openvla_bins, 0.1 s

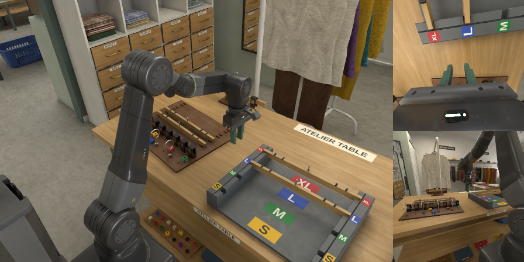R 153 28 1158, 5 81 59, -73 44 -53, 28. Base. Camera 834, -5 -80 -59

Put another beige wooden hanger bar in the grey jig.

116 120 140 128 128 128 65 128 128 128
